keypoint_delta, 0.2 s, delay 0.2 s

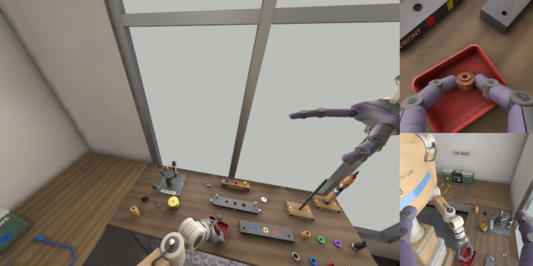R 245 159 227, -95 31 -3, -3 1 100, 126, tips 0 -74 146, 0 74 147. L 83 720 240, 48 82 32, 56 -1 -83, 20, tips 0 18 146, 0 -19 146. Base. Camera 740, 0 58 81, 100 0 0

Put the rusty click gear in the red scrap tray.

R500500500 L499475501506499492496499507t500504500i500496500 B500500500
